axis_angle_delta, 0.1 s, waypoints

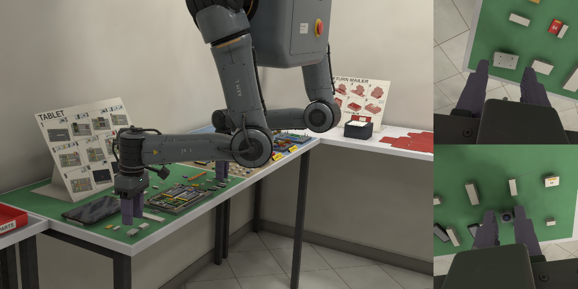R 297 -250 24, 0 0 -100, 3 -100 0, 22. L 262 269 54, 0 0 -100, 17 -98 0, 40. Base. Camera -557 1192 583, 50 -83 -26, -85 -53 3

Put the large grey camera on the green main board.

right position: 0.1 0.1 -0.9; rotation: 0.84 -0.37 -0.40 0.7; gripper: 1.2
left position: 0.0 0.0 0.0; rotation: -0.25 0.23 -0.94 0.3
base: 0.0 0.0 0.0
